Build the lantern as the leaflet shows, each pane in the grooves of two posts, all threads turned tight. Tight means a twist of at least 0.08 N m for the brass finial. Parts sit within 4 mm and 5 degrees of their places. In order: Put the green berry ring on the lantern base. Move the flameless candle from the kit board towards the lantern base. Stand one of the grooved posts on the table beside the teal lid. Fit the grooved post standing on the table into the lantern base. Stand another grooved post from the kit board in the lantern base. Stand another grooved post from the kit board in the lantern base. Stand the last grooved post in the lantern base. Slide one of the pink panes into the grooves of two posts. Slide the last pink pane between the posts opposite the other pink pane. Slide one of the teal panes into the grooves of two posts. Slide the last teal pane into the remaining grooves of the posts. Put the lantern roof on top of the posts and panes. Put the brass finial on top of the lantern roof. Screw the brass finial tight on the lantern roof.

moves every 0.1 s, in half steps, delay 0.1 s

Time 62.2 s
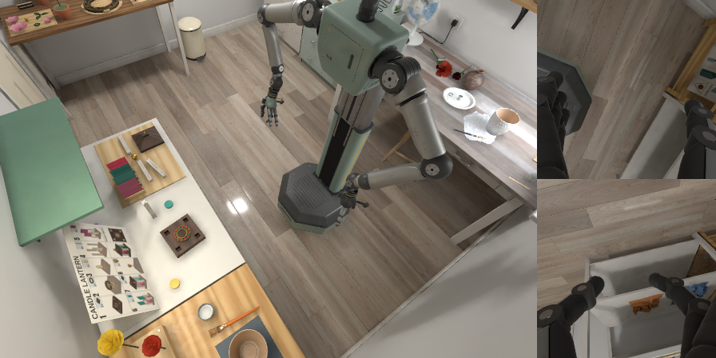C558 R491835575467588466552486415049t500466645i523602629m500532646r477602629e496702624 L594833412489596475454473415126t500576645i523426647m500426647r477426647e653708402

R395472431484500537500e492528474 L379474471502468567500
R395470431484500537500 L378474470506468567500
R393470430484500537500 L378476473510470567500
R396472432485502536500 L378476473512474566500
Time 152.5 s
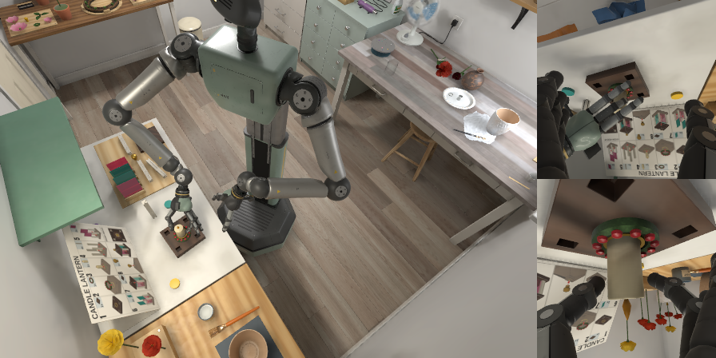C558 R405805376490565425599502488049t500465645i523595635m500532647r477594637e359702449 L453783386451586484525496403126t500576645i523426647m500426647r477426647e566729389

Ri500506495r500506495
R501498503
R502492508i500504496r500504496e495500509
R502486515r500504497e487500520
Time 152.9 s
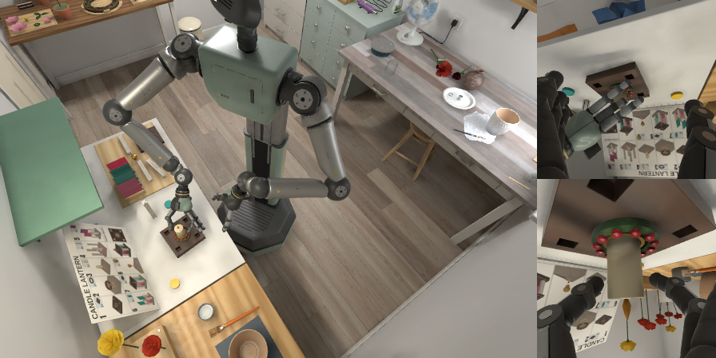C558 R405805376490565425599502488050t500465645i523600631m500533647r477599632e359702450 L454783386451586484525496403126t500576645i523426647m500426647r477426647e566729389

R502474527i500502498e479500534
R500464538501502498500e471494548
R491450541510506495500i500502498e461484568
R482444541518510490500i500504496e454474582
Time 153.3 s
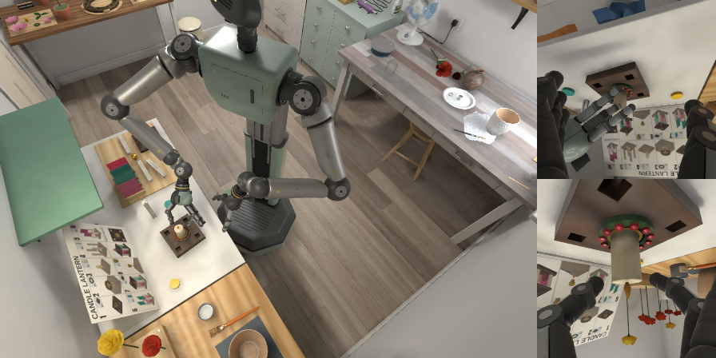C558 R404798383490568428599500486050t500465645i523599632m500533647r477603629e353700461 L453783386451586484525496403126t500576645i523426647m500426647r477426647e566729390

R473446533522516487500e460466569
R466452526524520487500i500504496e470458542
R463456522524520487500e480452514
R453454523527526486500e483446497
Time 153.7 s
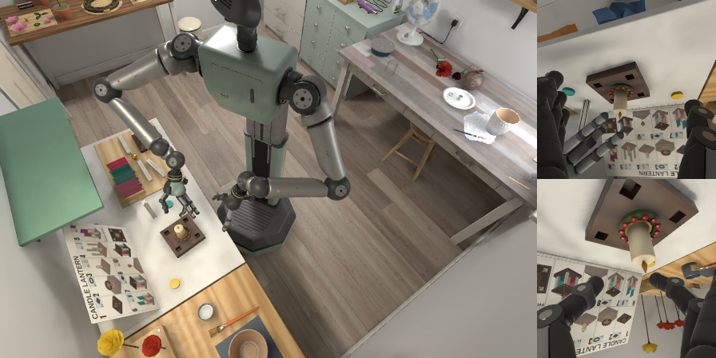C558 R397786391489581443595493471050t500465645i523598633m500533647r477603629e346692471 L453783386451586484525496403126t500576645i523426647m500426647r477426647e566729389

R438454525531534484500e488450493
R424452529534540483500e490450494
R412464533534546486500i500504496e493458493
R406476534535548489500e495462490
